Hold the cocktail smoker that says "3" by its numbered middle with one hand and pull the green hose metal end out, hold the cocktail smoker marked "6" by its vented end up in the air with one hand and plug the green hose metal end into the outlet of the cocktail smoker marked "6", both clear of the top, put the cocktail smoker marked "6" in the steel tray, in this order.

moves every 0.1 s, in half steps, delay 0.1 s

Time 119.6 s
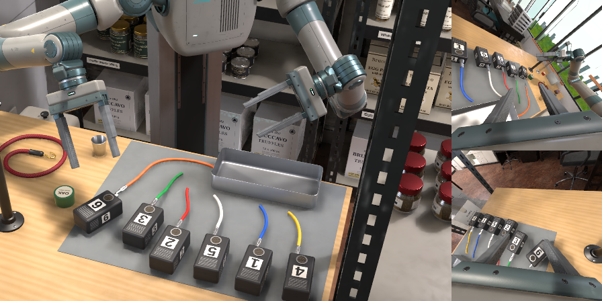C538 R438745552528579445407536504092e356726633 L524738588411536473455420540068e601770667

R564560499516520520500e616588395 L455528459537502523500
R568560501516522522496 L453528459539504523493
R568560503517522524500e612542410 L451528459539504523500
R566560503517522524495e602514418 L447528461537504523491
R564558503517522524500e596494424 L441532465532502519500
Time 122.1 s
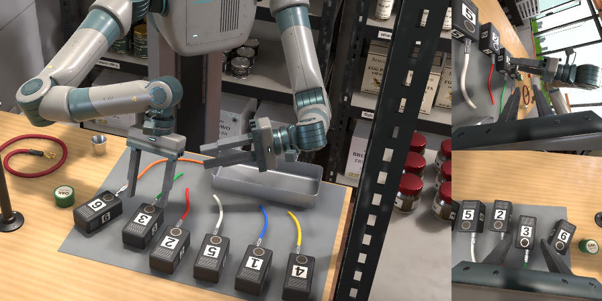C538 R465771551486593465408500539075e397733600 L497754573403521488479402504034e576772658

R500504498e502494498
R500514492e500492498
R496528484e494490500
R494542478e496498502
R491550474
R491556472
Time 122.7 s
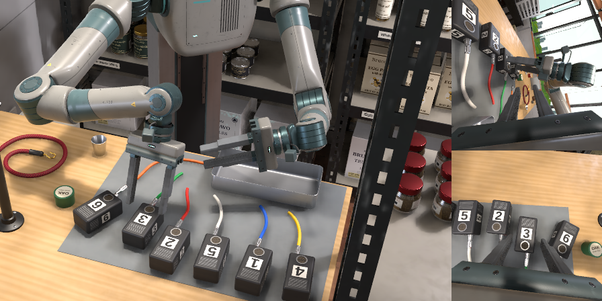C538 R464775548485593466408500539075e396732600 L497754573403521488479402504034e576773658

R494550478
R496540484
R498526490498500500500
R498516496
R500508498
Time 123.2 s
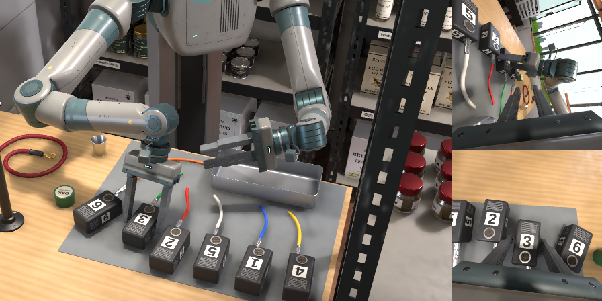C538 R462786543485593466408500539075e395735601 L497754573403521488479402504034e576772659

hold
hold
R500496502500500500460
R500496502500500500460
R500496502500500500460
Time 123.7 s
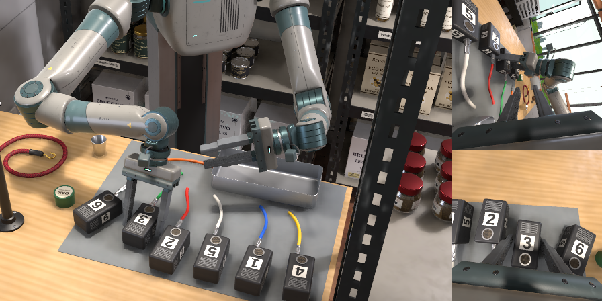C538 R462787543485593465408500539060e395736601 L497754573403521488479402504034e576772659

R500496502500500500490
R500494502500500500490
R500488502500500500490
R500476502
R502454504
R502434504
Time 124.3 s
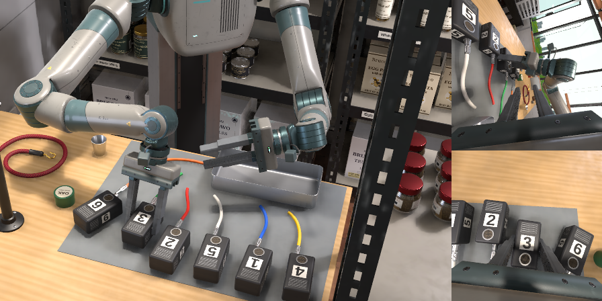C538 R462784543486593466408500539060e395734601 L497754573403521488479402504034e576772659

R506416504
R510406502498498498500e508452484
R526412501498494494500e512446482
R544424499496490490500e514456484
R568444499496482484500e520476486
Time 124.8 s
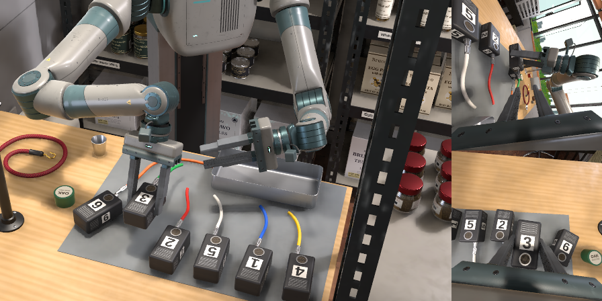C538 R465769543488593464407502537060e396727598 L497754573403521488479402504034e576772659

R588458500494478478500
R594470506493476476500
R590472514494478478500
R571474522494484484500
R551476529496488488500
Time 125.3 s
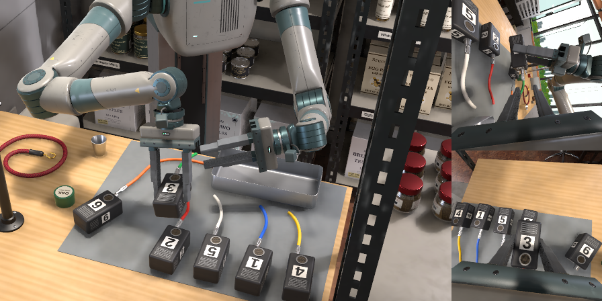C538 R484761544509591460404518521060e401725596 L497754573403521488479402504034e576773658

R529480527
R515486524
R506490514
R502492510
hold
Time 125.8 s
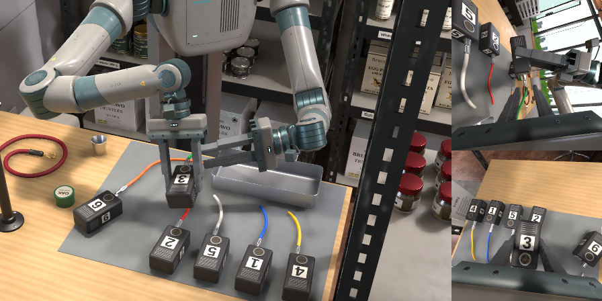C538 R487758547512591459404521518060e402725595 L497754573403521488479402504034e576773658

hold
hold
L496500502
L488502500500500500497
L476506497
L466508495498498500500
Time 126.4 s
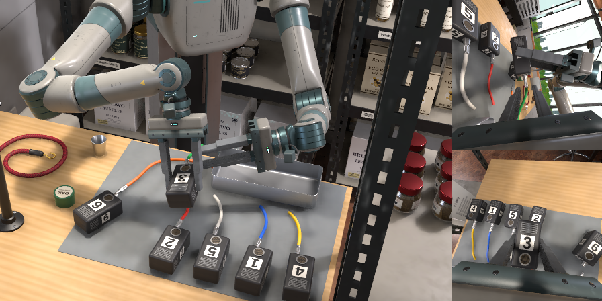C538 R487758548512591459404521518060e402725595 L495754573403521489479402504031e576773658

L458510493
L454510493498498500495
L456508495
L462506497500500500500
L474504499
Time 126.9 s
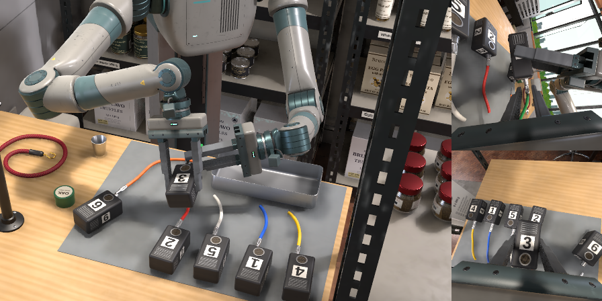C538 R487758548512591459404521518060e402725595 L486757571403520488479402504026e569773657

L482502500
hold
hold
hold
L500496502500500500474
hold
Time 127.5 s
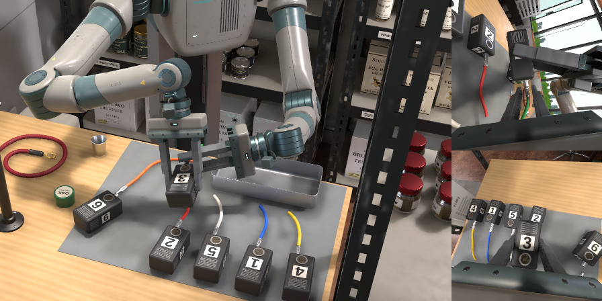C538 R487758548512591459404521518060e402725595 L483758570403520488479402504026e568772657

hold
hold
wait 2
L502498506
L502498510
L504498516
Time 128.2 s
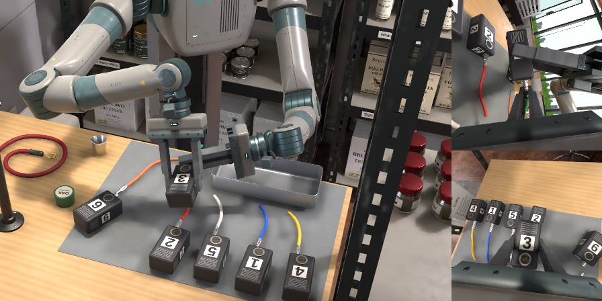C538 R487758548512591459404521518060e402725595 L483757570403521488479402504010e568773657

L505498524
L507500532
L507500538
L507500538e504520520
R500496500 L507496532
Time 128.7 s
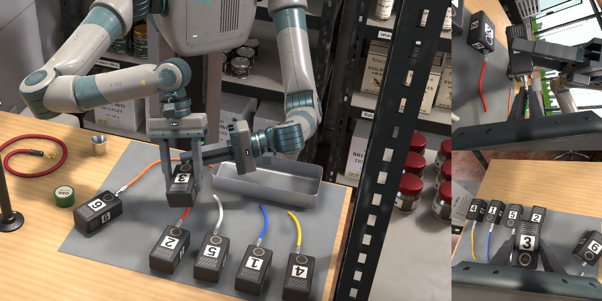C538 R487758548512591459404521518060e402725595 L484758574403521487479402504010e570775659

R496496492 L505496526
R488500482500502502500 L504498518
R469504477502508506500 L502498512
R449512475502512512500
R424520484504518518500 L500496508498500498500
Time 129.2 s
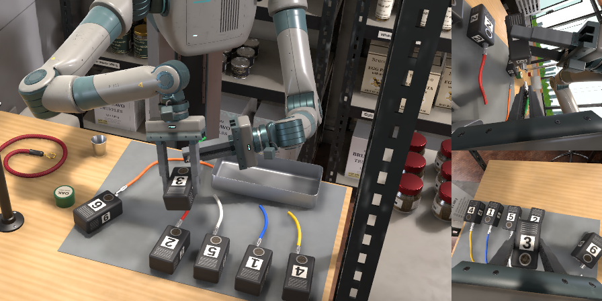C538 R484759544510591460404519521060e401724596 L485758579403521488479402504010e571778662

R406528494505524524500 L498496510498498494500
R406540502507524524500 L494496516498498488500
R416552506506522522500 L493494524498496480500
R440568507504516516500 L491490532497494470500
R462576505502510510500 L487488540497492462500
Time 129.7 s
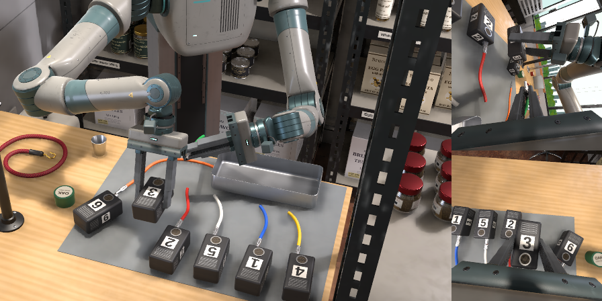C538 R466768543490593464407503536060e396726598 L484757582405528486471405505010e574777662

R480578504 L487488544497492458500
R492572504 L485488546495492456500
R498558504 L487488544495492456500
R500542504 L489486546495492456500
R502526504 L489486546497492458500
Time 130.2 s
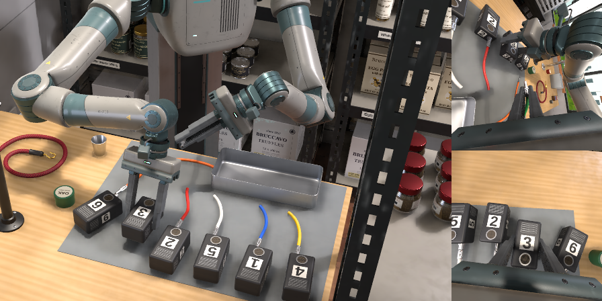C538 R462784543486593465408500539060e395732601 L481755591420556479442419505010e578768656

R502512502 L489486546497492458500e485440454
R502504502 L491486542497492460500e479442456
L493486536497492464500
L495488528497494472500
R500498502500500500514 L496492520498496482500
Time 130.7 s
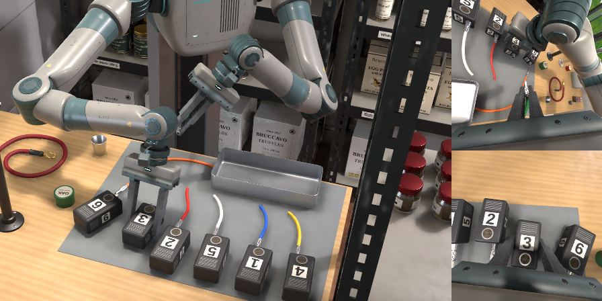C538 R462787543486593465408500539060e395733601 L479753599441576472421439502010e575756647

hold
L502498508500500496500
L502498504
R502496504
R502488506
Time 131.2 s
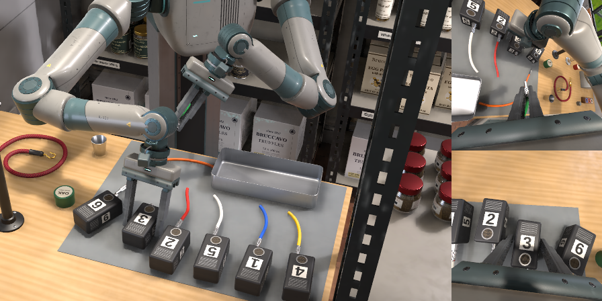C538 R462787543486593466408500539074e395733601 L478752601446579471417444502010e574754646

R504478510
R506460516
R507442524500502500503
R495428528500506502500
R479422530500510502503e486454496
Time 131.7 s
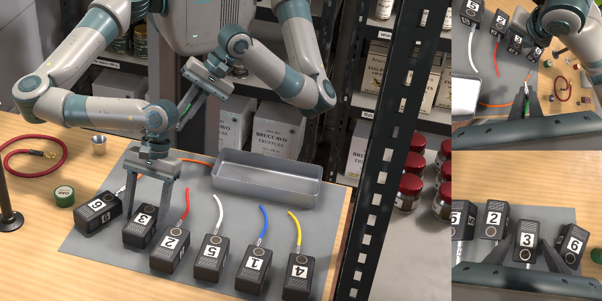C538 R463782545486593465408500539077e395731600 L478752601446579472417444502010e574754646

R453426529500518500500e468436505
R427436526500526500500e448436517
R402456522500532500500
R390474520502536500500
R392492516502534500500
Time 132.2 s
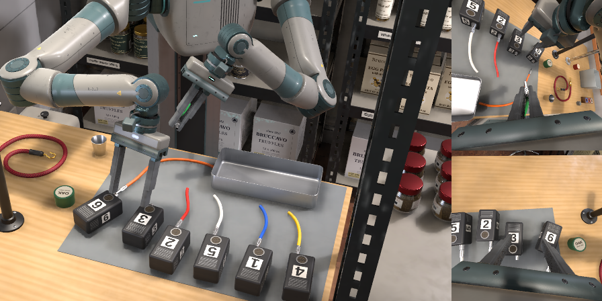C538 R452768551481593467414501552080e387720603 L478752601446579472417444502010e574754646

R404502514500532500503
R428506510500524502500
R452506507500516502500
R474502505
R488500504500504500500
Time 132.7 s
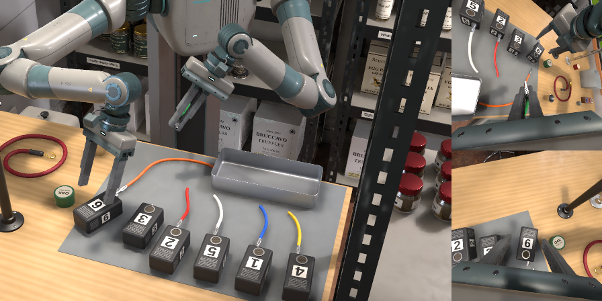C538 R432768553474593473427500569083e375718610 L478752601446579471417444502010e574754646

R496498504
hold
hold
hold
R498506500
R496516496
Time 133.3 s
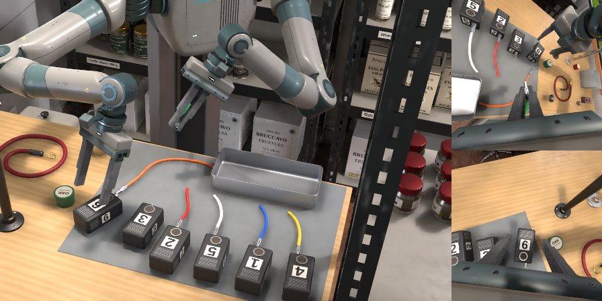C538 R431768553474593473428500569083e375718611 L478752601446579472417444502010e574754646

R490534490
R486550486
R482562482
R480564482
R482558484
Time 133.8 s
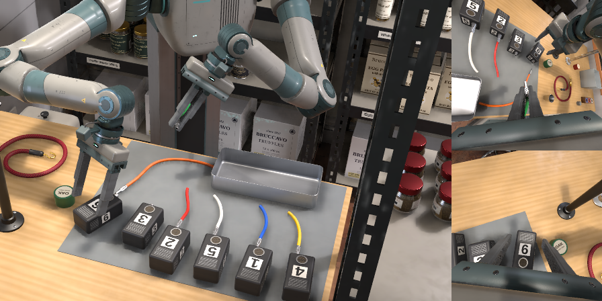C538 R429777551474593473428500569083e374720612 L478752601446579471417444502010e574754646

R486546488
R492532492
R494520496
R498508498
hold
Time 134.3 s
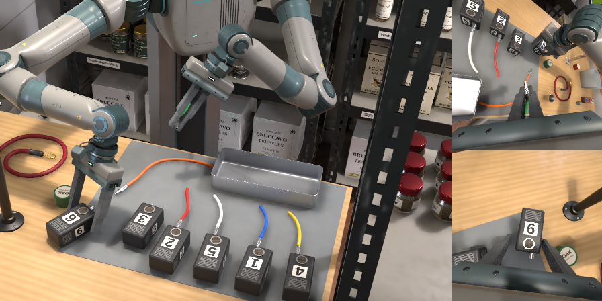C538 R426787548474593473428500569083e373724613 L478752601446579471417444502010e574754646

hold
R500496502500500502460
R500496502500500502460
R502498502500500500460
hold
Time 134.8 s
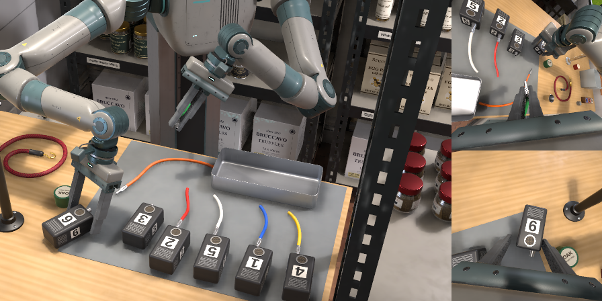C538 R426787547474593473428499569083e373724613 L478752601446579472417444502010e574754646

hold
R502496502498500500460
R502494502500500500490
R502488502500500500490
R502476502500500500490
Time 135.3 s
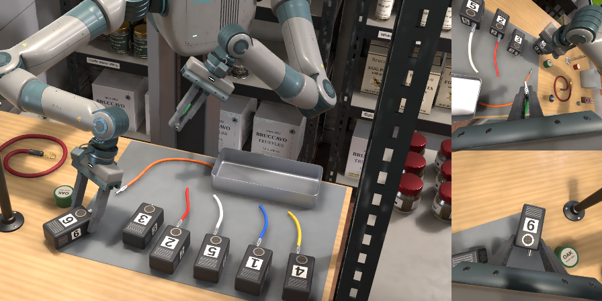C538 R426787547474593474428500570062e373724613 L478752601446579472417444502010e574754646

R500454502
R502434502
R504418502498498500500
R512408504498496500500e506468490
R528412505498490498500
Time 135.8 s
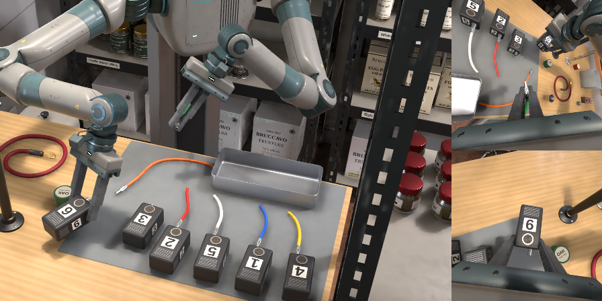C538 R427774547475593473428500569060e373719612 L478752601446579472417444502010e574754646

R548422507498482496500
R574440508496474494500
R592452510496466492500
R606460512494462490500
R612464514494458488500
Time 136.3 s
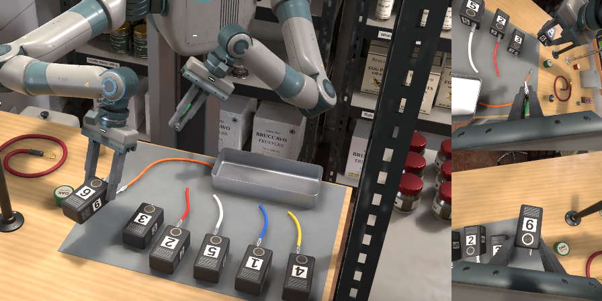C538 R442762549485593467416506554060e378716608 L478752601446579472417444502010e574754646

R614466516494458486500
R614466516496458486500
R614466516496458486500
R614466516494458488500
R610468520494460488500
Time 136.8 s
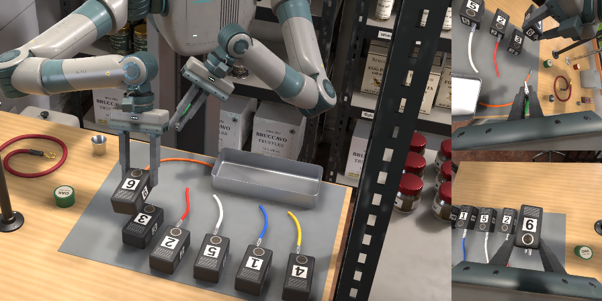C538 R466755551506592462404516524060e386717603 L478752601446579472417444502010e574754646

R601468524494464488500
R583472534496470490500e528496483
R561478543496478492500e518496490
R537486549498486496500e506496496
R519492548
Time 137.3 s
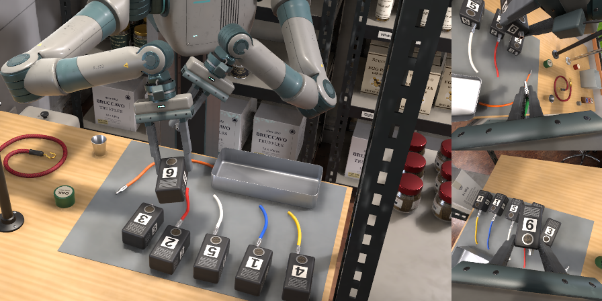C538 R483751558519590462403522504060e391716599 L478752601446579472417444502010e574754646

R509494538
R505496526
R502496516
hold
hold
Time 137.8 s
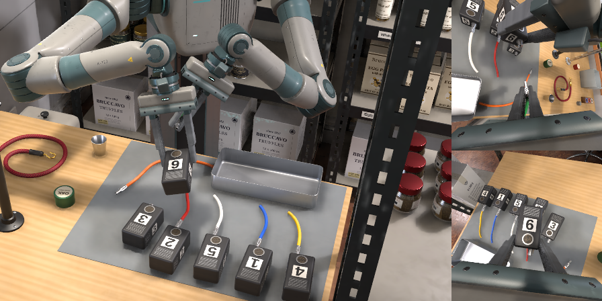C538 R484751563520591463403522503060e391716599 L478752601446579472417444502010e574754646

hold
R500496504498500500500
hold
hold
hold
R490498502498502502500
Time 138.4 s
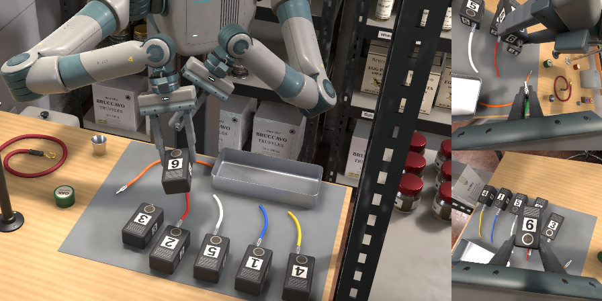C538 R484751563520590462403522503060e391716600 L478752601446579472417444502010e574754646

R478504500498506504500
R456512499498510506500
R434518497498516510500
R412526498498522512500
R396532496498526516500
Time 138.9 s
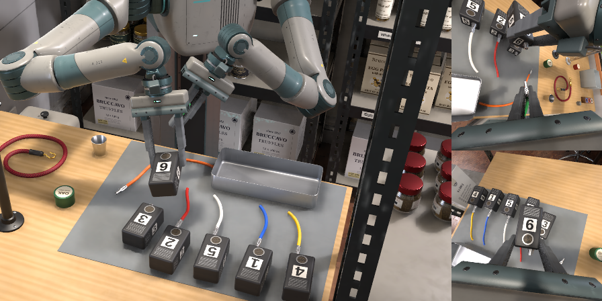C538 R475753562513591461402518509060e387716602 L478752601446579472417444502010e574754646

R388534496498528518500
R386534496498530518500
R386536496498530518500
R392538496498528518500
R408546498498522516500
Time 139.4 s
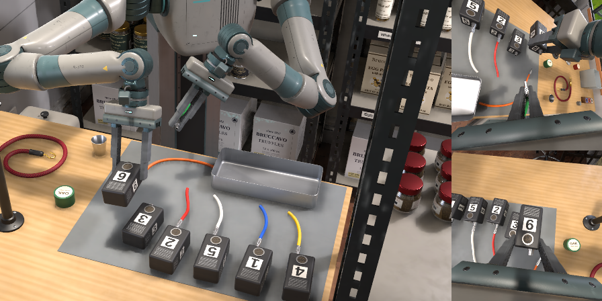C538 R449763561492591460405505532060e375717611 L478752601446579472417444502010e574754646

R430556500498518512500
R454566501498512508500
R474574503
R488572504
R496566504
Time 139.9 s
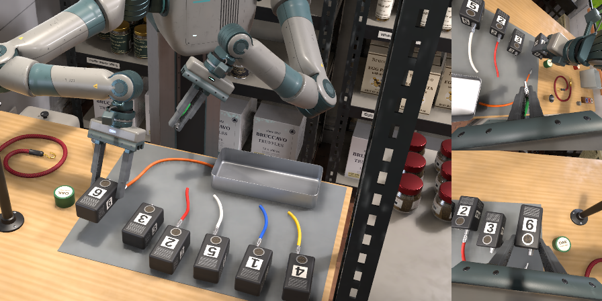C538 R439778561483590461408500540060e370721615 L478752601446579472417444502010e574754646

R500552504
R502538502
R502524504
R502514502500500500520
hold
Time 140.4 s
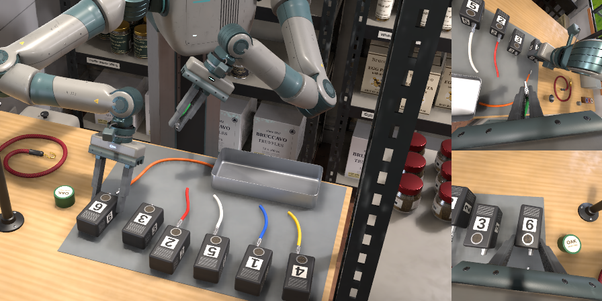C538 R439787561483590460408500540071e370724616 L478752601446579472417444502010e574754646

hold
hold
R500498502
R498498496
R492496486500502500500
R485496470502502500500
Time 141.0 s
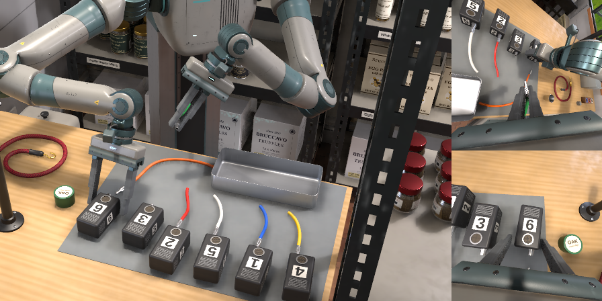C538 R439787560483590461408500540080e370724616 L478752601446579472417444502010e574754646

R479494454504502498500
R475496443
R471496437504502498500
R473496441504502498500
R477496448504500498500
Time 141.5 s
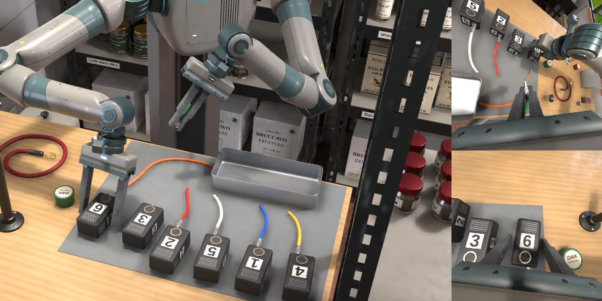C538 R433787549484592464409500541080e371723615 L478752601446579471417444502010e574754646

R485498462502500498500
R489498476
hold
R498498496
hold
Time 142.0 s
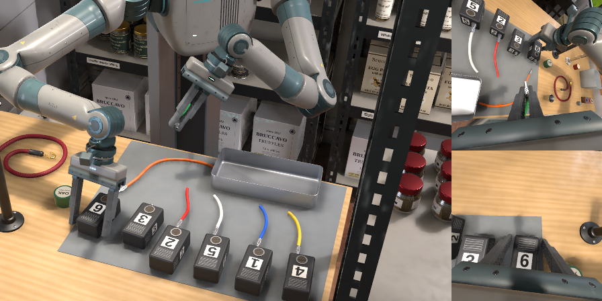C538 R430787542485593466409500541080e371723615 L478752601446579472417444502010e574754646

R500498500500500500500
hold
hold
hold
R502496504500500500460
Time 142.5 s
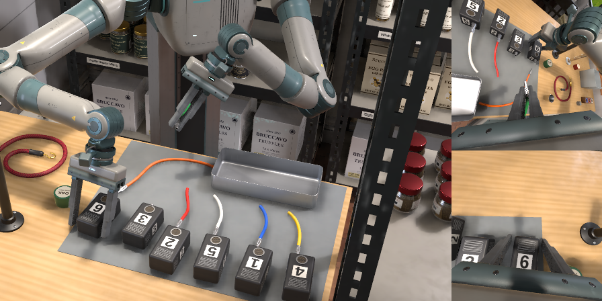C538 R430787542485593466409500541080e372723615 L478752601446579472417444502010e574754646

R502496504500500500460
R500496502500500500460
R500496502500500500490
R500496502500500500490
R500488502500500500490
R502476502
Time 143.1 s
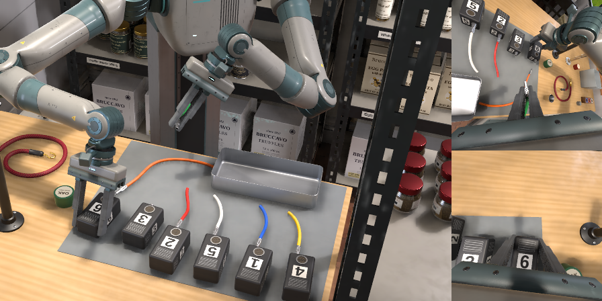C538 R430787542485593466409500541060e372723615 L478752601446579472417444502010e574754646

R502454502e502480494
R502436504
R506416504
R514406506500498500500
R532410509500494496500
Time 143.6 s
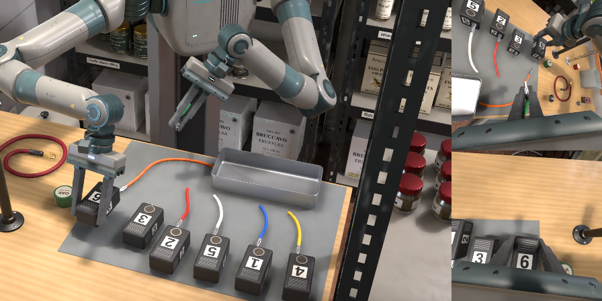C538 R431774542485593465409500541060e372718614 L478752601446579472417444502010e574754646

R554420515500488494500
R582436520498482490500
R605446524498478488500
R617456527498474486500
R625458529498474484500
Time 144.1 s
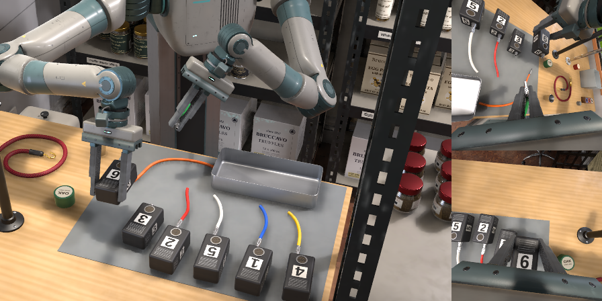C538 R448761546496593463405507529060e377716609 L478752601446579472417444502010e574754646

R627460531498472484500
R627460533498472484500
R623460535498474484500e549496467
R613462538498476486500
R591470546498480488500
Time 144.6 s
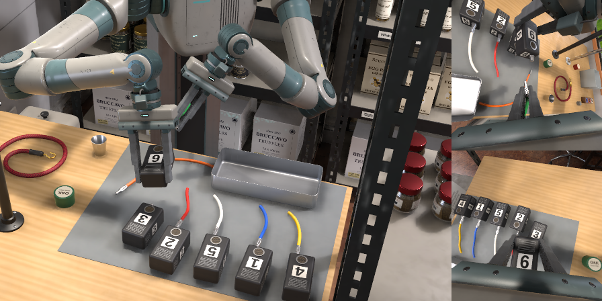C538 R474753552513591462402519510060e388716601 L478752601446579472417444502010e574754646

R567478553498486492500
R541484553500492494500
R521490550
R509494538
R505496528500498500500
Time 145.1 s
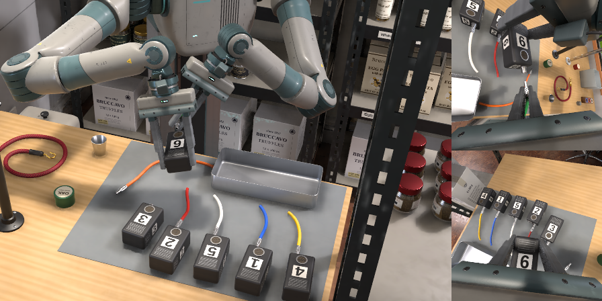C538 R484750562520590462403523503060e391716599 L478752601446579472417444502010e574754646

hold
R500496510
R500496506
hold
hold
hold
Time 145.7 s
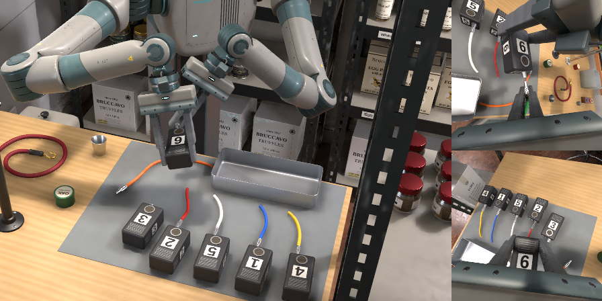C538 R484751563520590462403522502060e391716600 L478752601446579472417444502010e574754646

L502498500
L502498498
L502496494
L502496492
L502496490
L502498490
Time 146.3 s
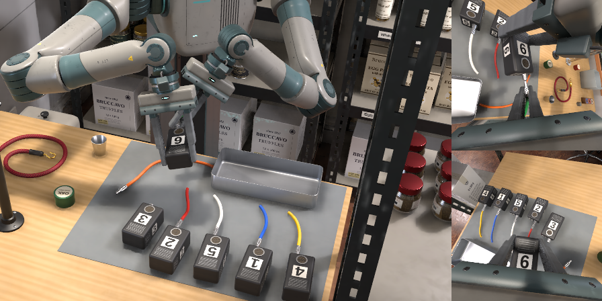C538 R484751563520590462403522502060e391716600 L478752599446579472417444502010e574753646

L500498490
L500498488
L502498488
R500496506502500500500 L502498488
L502496486
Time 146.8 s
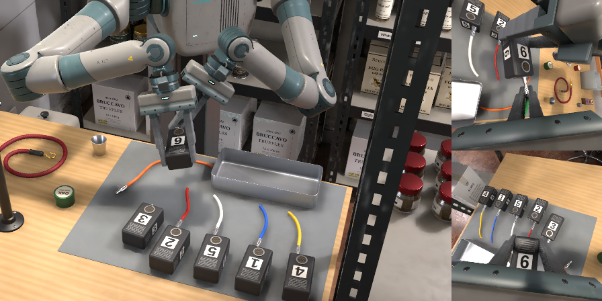C538 R484750563520590461403523503060e391716600 L478752596446579472417444502010e573752645

L502496486
L502498484
L502498484
R502498512 L502498482
L502496480
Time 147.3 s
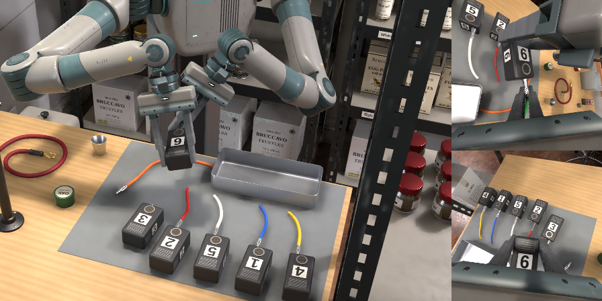C538 R484750562520590461403523503060e391716600 L478752594445579472417444502010e573752645

L502496480
L502496480
hold
hold
L504496490
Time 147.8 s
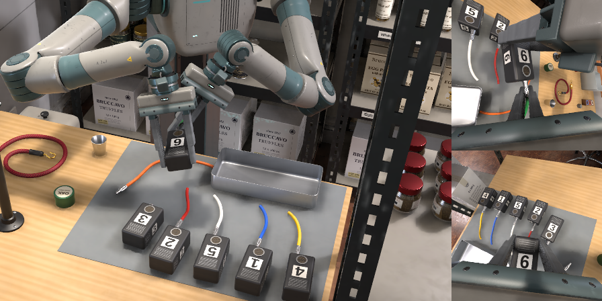C538 R484750561520590460403523502060e391716600 L478752593445579473417444502010e573751644

L504496496
L504496500
L504496504
L502496506
L502498508
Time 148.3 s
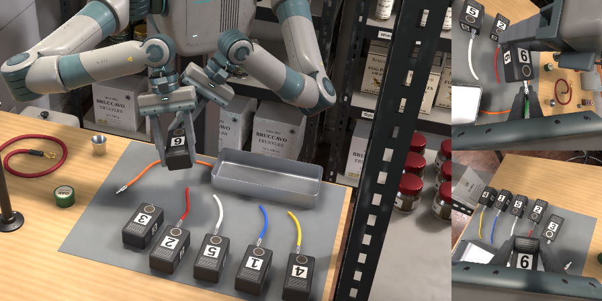C538 R484750562520590461403523502060e391716600 L478752594445579473417444502010e573751645

L502498512
L502498514
L502498514498500500500
hold
hold
